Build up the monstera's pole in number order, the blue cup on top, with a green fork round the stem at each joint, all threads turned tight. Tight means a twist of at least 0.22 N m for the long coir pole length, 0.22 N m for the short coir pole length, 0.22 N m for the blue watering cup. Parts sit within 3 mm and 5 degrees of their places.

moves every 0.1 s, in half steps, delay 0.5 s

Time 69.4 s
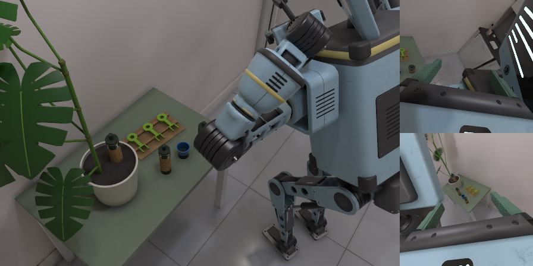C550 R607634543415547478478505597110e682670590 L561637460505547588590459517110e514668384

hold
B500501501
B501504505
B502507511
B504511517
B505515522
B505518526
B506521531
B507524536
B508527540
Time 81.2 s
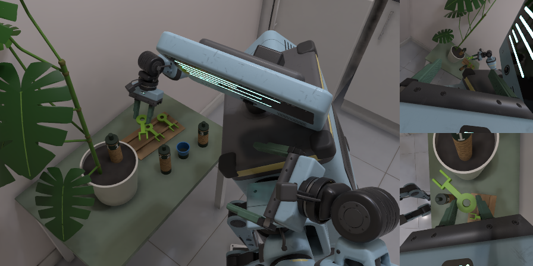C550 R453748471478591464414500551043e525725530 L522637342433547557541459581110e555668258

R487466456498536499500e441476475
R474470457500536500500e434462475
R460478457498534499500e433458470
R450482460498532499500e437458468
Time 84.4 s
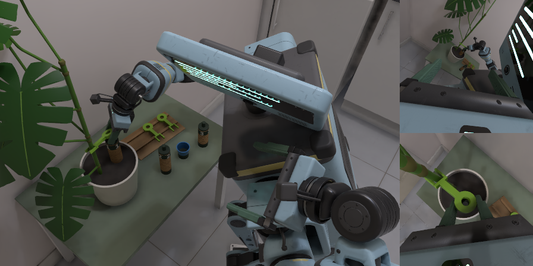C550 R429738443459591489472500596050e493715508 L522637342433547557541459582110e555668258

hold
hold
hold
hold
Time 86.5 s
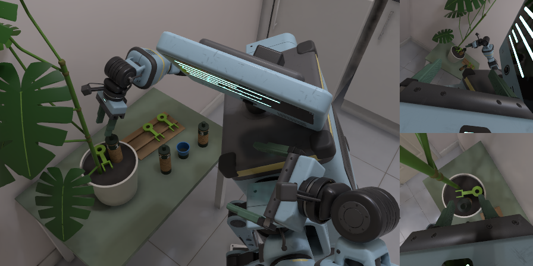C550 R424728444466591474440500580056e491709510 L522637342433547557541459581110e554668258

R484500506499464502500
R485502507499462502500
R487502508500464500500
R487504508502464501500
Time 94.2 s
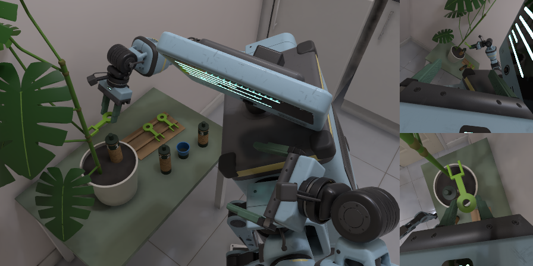C550 R428729456470591469429500570043e499708519 L522637342433547557541459581110e555668258

R483500473
R481500474
R486502482
R491504489
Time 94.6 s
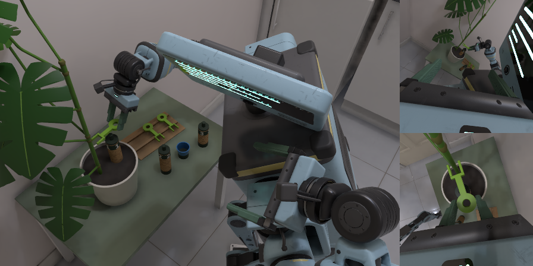C550 R433730448470590469428500569043e498710517 L522637342433547557541459581110e555668258

R496510495
R498518499
R500522500
R500524500
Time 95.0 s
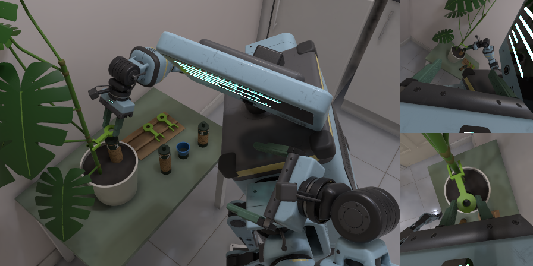C550 R430730443471591469428500569043e494710513 L522637342433547557541459581110e555668258

R500524500
R500522500
R500512500
R500506500
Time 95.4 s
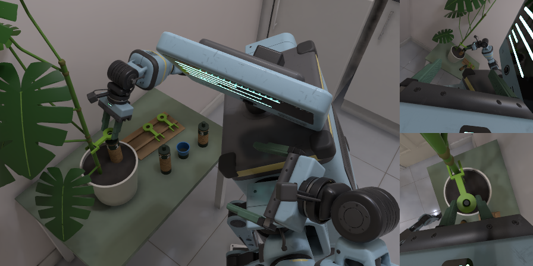C550 R429734442471591469428500569043e494711512 L522637342433547557541459582110e555668258

hold
hold
R500504500501500498517
hold
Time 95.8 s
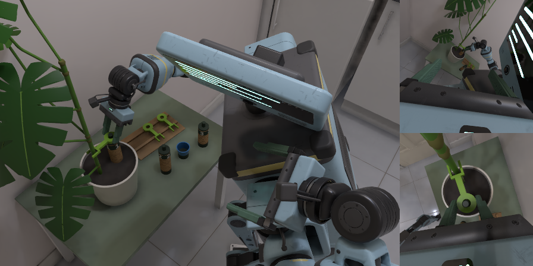C550 R429738442471591469428500569043e495713512 L522637342433547557541459581110e555668258

hold
R500498500
hold
hold
hold
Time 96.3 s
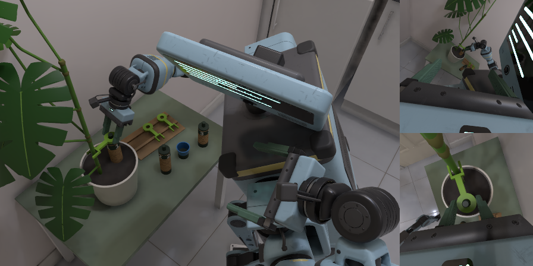C550 R429738442471591470428500569058e495714512 L522637342433547557541459581110e555668258

R514492515
R531484529
R550484543503506495500
R565490546505512489506
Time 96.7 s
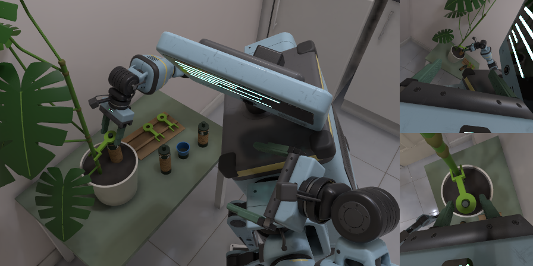C550 R429738442471591470428500569060e495713512 L522637342433547557541459581110e555668258

R564506534508518486500
R558520522511522481500
R555528512512524479500
R553530511514524480500
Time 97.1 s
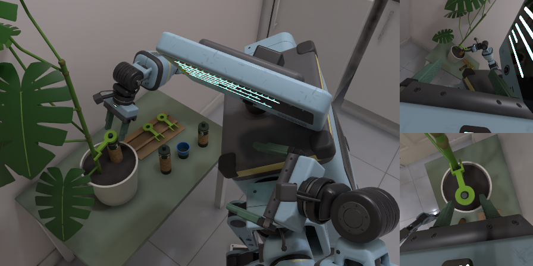C550 R436736448471591471429500571060e499712518 L522637342433547557541459581110e555668258

R555534509514524480500
R556538511512524479500e503492507
R559546510512524479500e504480515
R559552510511524481500e508490513
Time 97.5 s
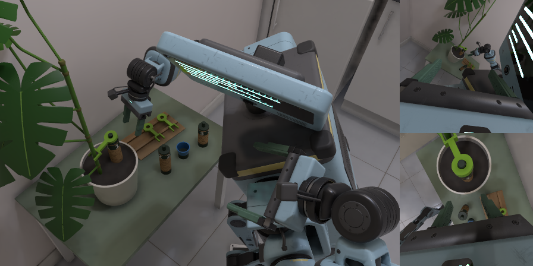C550 R449739454479596482442503581066e503712522 L522637342433547557541459581110e555668258

R553560508509520484500e515512506
R544564507505512489500
R529552504503506495500
R513534502
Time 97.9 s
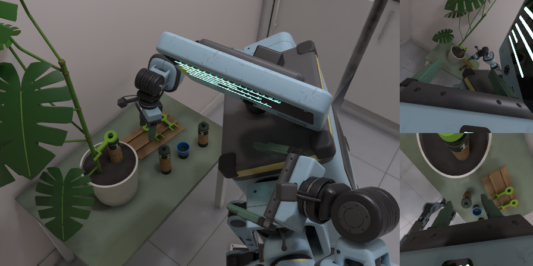C550 R461747456492599494458502591066e504711523 L522637342433547557541459581110e555668258

R504518501
R502508501
R500504500
hold
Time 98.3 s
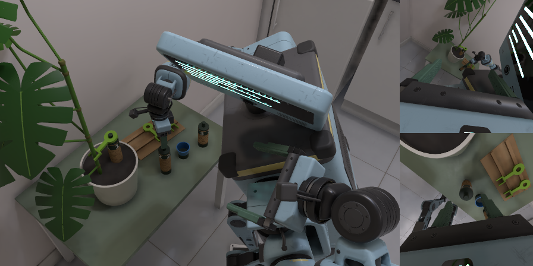C550 R471760457500600500468500595066e508715525 L522637342433547557541459581110e554668258

hold
hold
hold
R501518498501500498500
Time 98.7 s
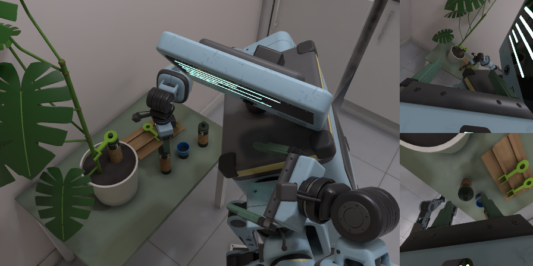C550 R472762457500600500468500595066e509716525 L522637342433547557541459581110e554668258

R500538497
R500550497
R500552497
R498554499
R500552500
R500544500
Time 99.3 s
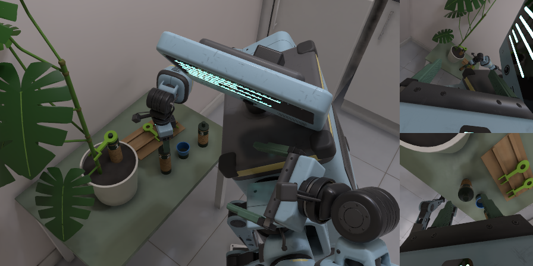C550 R472765457501600500468500595066e509718524 L522637342433547557541459581110e554668258

R500534500
R500518500
R500506500
hold
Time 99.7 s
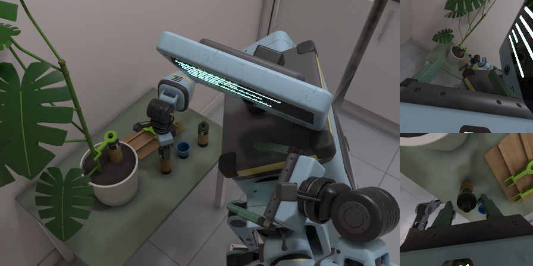C550 R472777457501600500468500595066e512722523 L522637342433547557541459581110e554668258

R500500500500500500474
hold
hold
hold
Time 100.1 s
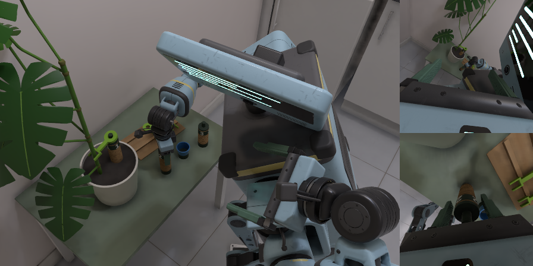C550 R472783457500600500468500595066e512724522 L522637342433547557541459581110e554668258

hold
hold
R500478500500500500495
R500452500
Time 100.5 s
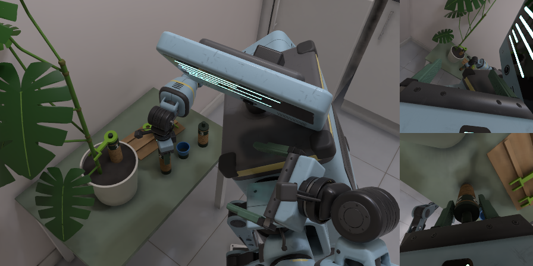C550 R472783457500600500468500595043e512724522 L522637342433547557541459581110e554668258

R496426499
R490410500
R483402500e469458502
R478402499e466452500
R474402499e461440499
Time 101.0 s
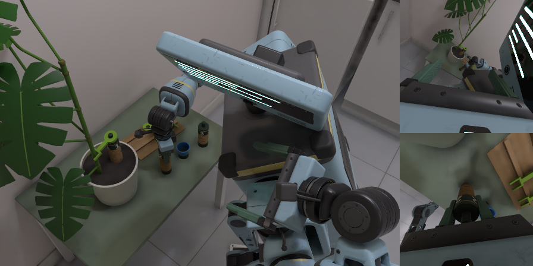C550 R472779457500600500468500595043e512722523 L522637342433547557541459581110e554668258

R471406499e463426501
R468404500e464412502
R467404498e468410497
R464406499e473416493
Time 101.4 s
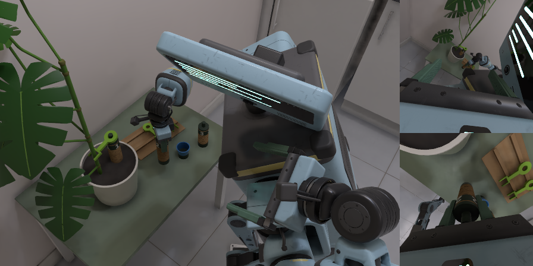C550 R469760457500600500468500595043e506713523 L522637342433547557541459581110e555668258

R460408498e477416488
R452414498e477422481
R443416497e481422479
R435426498e479432470
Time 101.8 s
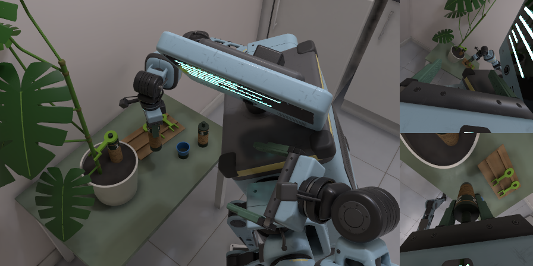C550 R462739457500600500468500595043e498696523 L522637342433547557541459581110e555668258

R425436498e476440461
R418456498e472456453
R418474498499500502500e472476453
R437488499
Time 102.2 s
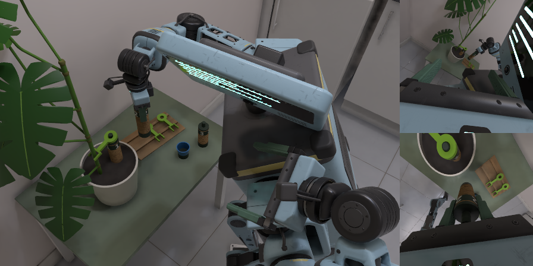C550 R452719456501600500468500595043e493678519 L522637342433547557541459582110e555668258

R461496499
R480500500
R493500500
R497500500
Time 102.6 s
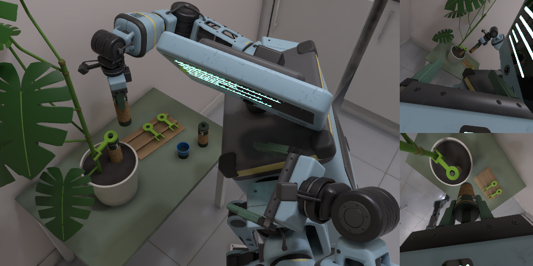C550 R436707456501600500468500595043e487668509 L522637342433547557541459582110e555668258

hold
hold
hold
R498500499
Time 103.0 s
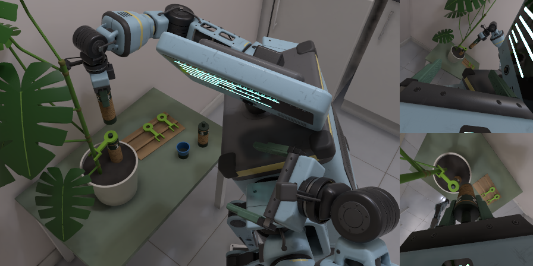C550 R428706456500600500468500595043e485668506 L522637342433547557541459581110e555668258

hold
R500500500
hold
R501500498
R503500482
R506502465
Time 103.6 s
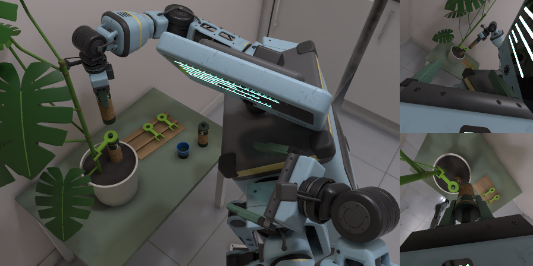C550 R427706456500600500468500595043e485668505 L522637342433547557541459581110e555668258

R508502454
R508504454
R507506463
R505508476
R502510487
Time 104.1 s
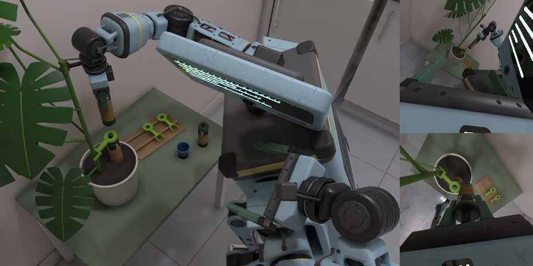C550 R428706452500600500468500595043e483668504 L522637342433547557541459581110e555668258

R501512496
R501512498
R500512500
hold
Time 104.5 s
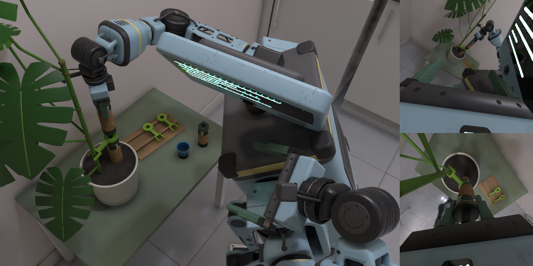C550 R430708444500600500468500595043e481668499 L522637342433547557541459581110e555668258

R499506502
hold
hold
R499508502500544500500
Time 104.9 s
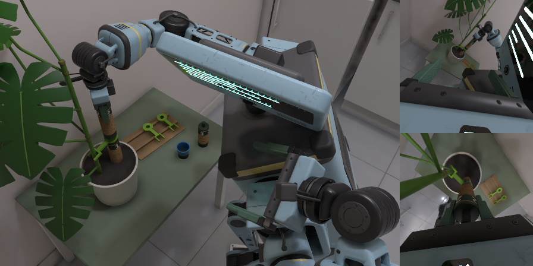C550 R430710443500600500468500595043e481669499 L522637342433547557541459581110e555668258

R500508500500588497500
R500508500500602497500
R502508501498606499500
R502508501498604499500
R500508500498604499500e500492500
R501508498498604499500
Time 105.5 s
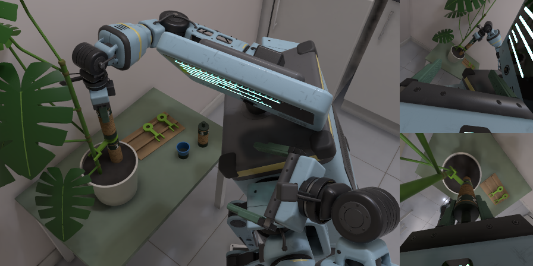C550 R430710443500600500490500599043e481669499 L522637342433547557541459581110e555668258

R501508498498606499500
R501508498497604498500
R501508498497604498500
R501508498498604499500
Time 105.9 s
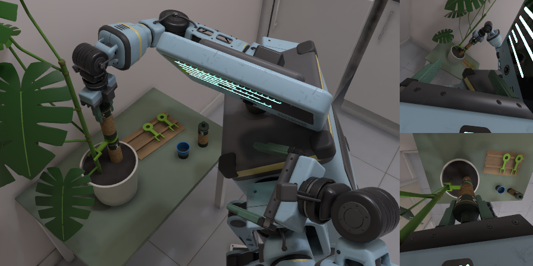C550 R430710443500600501563500578043e481668499 L522637342433547557541459581110e555668258

R501508498498598499500
R501508498498562499500
R501508498498522499500
hold
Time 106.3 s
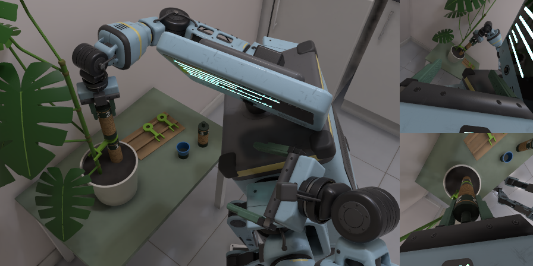C550 R430710443500600500599500511043e482667499 L522637342433547557541459581110e555668258

hold
R501508498498500499513
hold
R500502500500500500500
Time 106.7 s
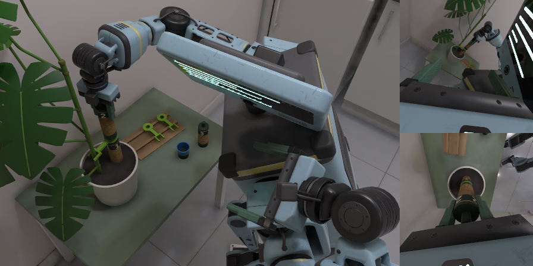C550 R430710443500600500590500456043e482666499 L522637342433547557541459581110e555668258

hold
R500498500500478500500
R500500500500436500500
R500500500500406500500
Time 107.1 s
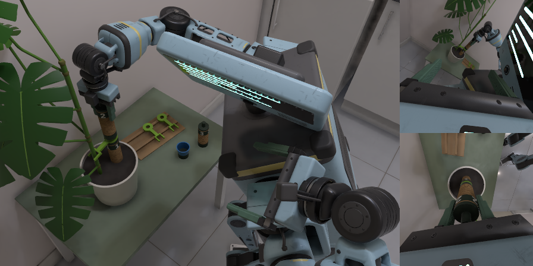C550 R430711443500600500590500456056e482667500 L522637342433547557541459581110e555668258

R500500500500396500500
R500500500502396501500e500500500
R500502500500396503500
R500500500499398502500
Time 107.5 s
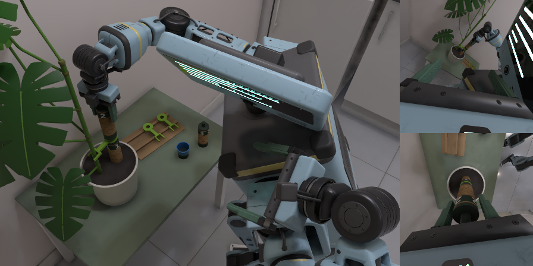C550 R430711443500600500595500468056e482667499 L522637342433547557541459581110e555668258

R499500502500398500500
R499500502500396500500
R500502500500396500500
R500500500500398503500
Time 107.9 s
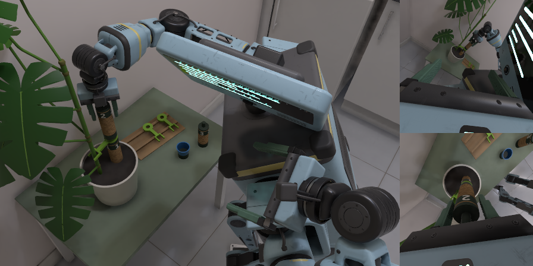C550 R430711443500600500590500544056e481668499 L522637342433547557541459581110e555668258

R500500500500396503500
R502500501500418500500
R500500500500460500500
hold
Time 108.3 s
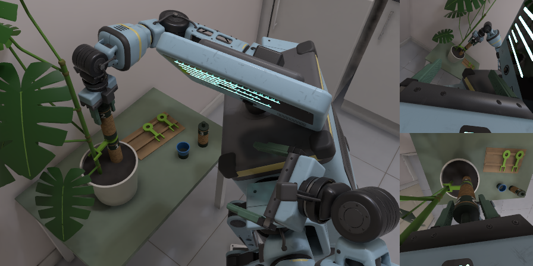C550 R430711443501600500533500594056e481670499 L522637342433547557541459581110e555668258

R500500500
R500500500500502500484
hold
hold
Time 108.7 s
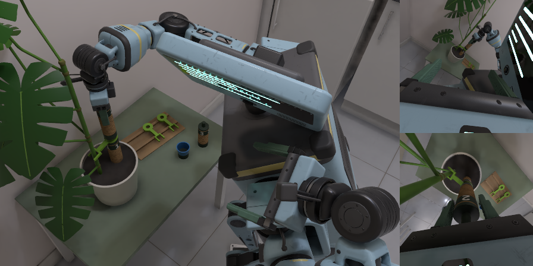C550 R430711443500600500469500595056e481671499 L522637342433547557541459581110e555668258

R500500500500500500494
R500500500500522500500e502494501
R500500500501564498500
R500502500500594497500
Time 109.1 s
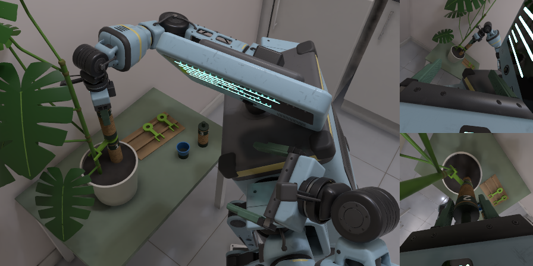C550 R430711443500600500469500595047e481671499 L522637342433547557541459581110e555668258

R500502500498604499500
R500502500498602499500
R500502500498602499500
R500502500498604499500e502490501
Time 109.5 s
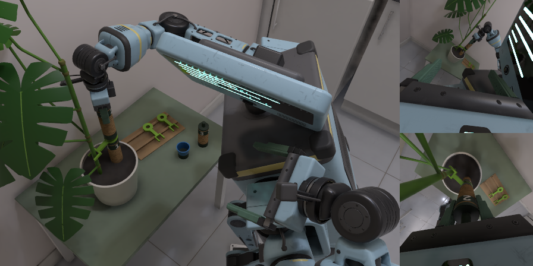C550 R430711443500600500481500598044e481670499 L522637342433547557541459581110e555668258

R500502500498604499500
R500502500498604499500
R500502500498604499500
R500502500498604499500
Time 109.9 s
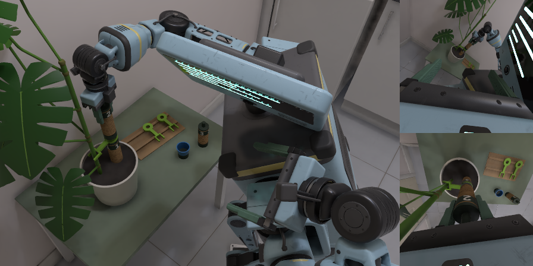C550 R430711443500600500555500584044e481669499 L522637342433547557541459581110e555668258

R500502500498602499500
R500500500498580499500
R501500498498540499500
R501500498497510500513
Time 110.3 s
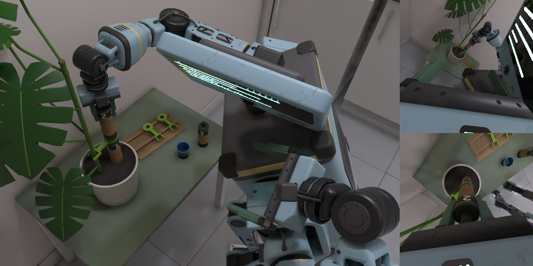C550 R430711443500600501598500520044e482667499 L522637342433547557541459581110e555668258

hold
hold
hold
R499500502500476500500
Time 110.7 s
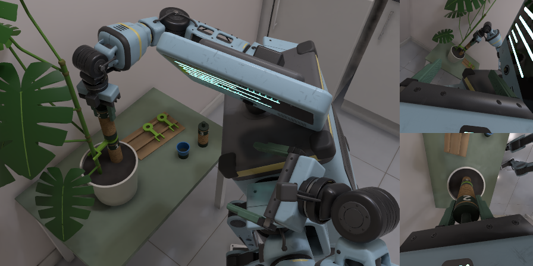C550 R430712443500600501590500457044e482667499 L522637342433547557541459581110e555668258

R499500502500434500500
R500500500500406500500
R500500500500398500500
R500502500502396501500
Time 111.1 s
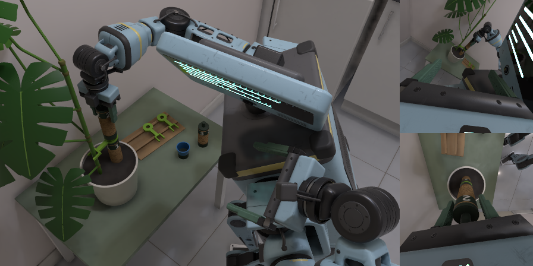C550 R430712443500600500590500455057e482667500 L522637342433547557541459581110e555668258

R500500500502396501500e502498501
R500500500500396500500
R500500500500396500500
R500502500500396500500
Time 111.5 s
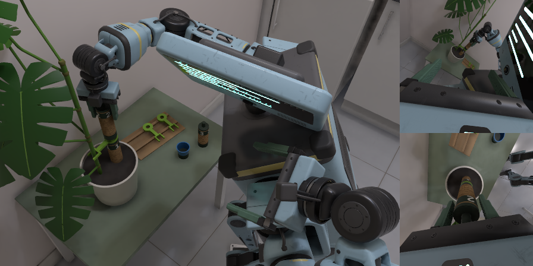C550 R430711443500600500600500506057e481668500 L522637342433547557541459581110e555668258

R500500500499398502500
R500500500499398502500
R500500500500398503500
R500500500502420501500
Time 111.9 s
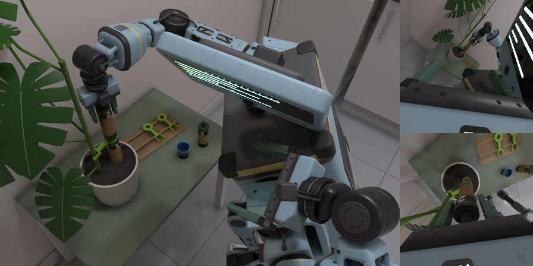C550 R430712443501600500567500575057e481669499 L522637342433547557541459581110e555668258

R500500500500460500500
hold
hold
R500500500500502500483
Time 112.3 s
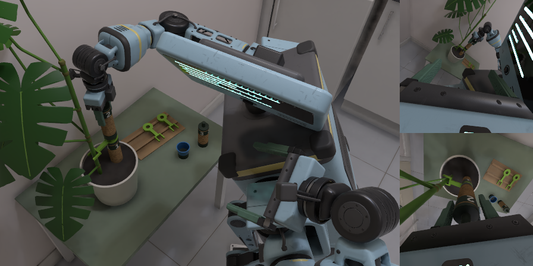C550 R430712443500600500495500600057e481670500 L522637342433547557541459581110e555668258

hold
hold
hold
hold
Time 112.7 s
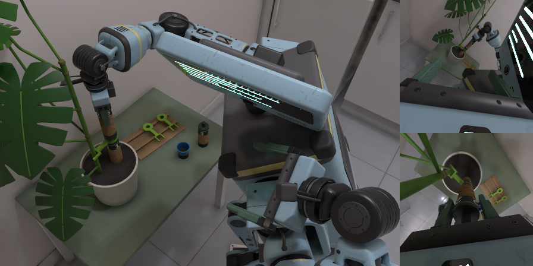C550 R430712443500600500468500595057e481671499 L522637342433547557541459581110e555668258

R500500500500500500495
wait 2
R500500500500544500500
R500500500500586500500
R500500500500600497500e503492502
R500500500500604497500
R500500500498604499500
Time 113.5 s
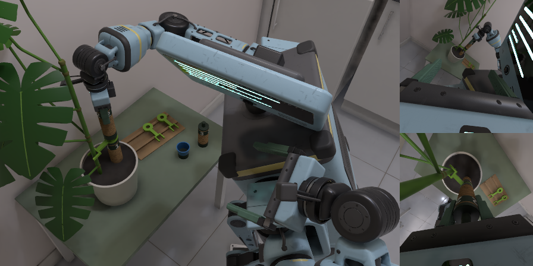C550 R430712443500600500469500595043e481671499 L522637342433547557541459581110e555668258

R500500500498602499500
R500500500498602499500
R500500500498604499500
R500500500498604499500
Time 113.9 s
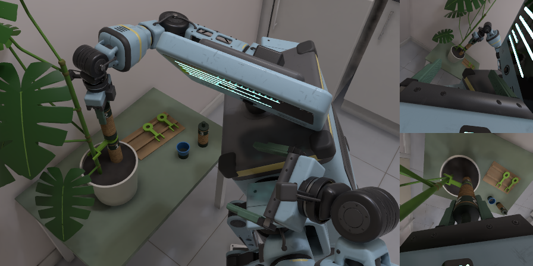C550 R430712443500600500529500596043e481669499 L522637342433547557541459581110e555668258

R500500500498604499500
R500500500498602499500e502488501
R500500500498596499500
R500500500498560499500
